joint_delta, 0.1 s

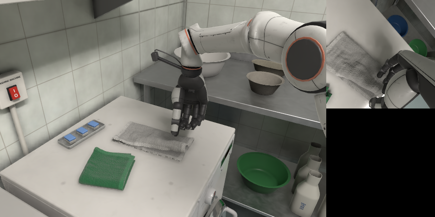R joints -11 35 71 -25 88 14, 656 170 68, -53 30 -79, 70 -38 -61, 38, tips 20 20 177, 30 103 178, 7 55 152, -14 56 151, -31 61 143. Torso joints 431. Camera -22 363 546, 85 -18 -49, -19 -98 2

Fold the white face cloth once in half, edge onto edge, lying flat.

R501493509501498517496t500500500i500500500m500491490r502491491l505492493
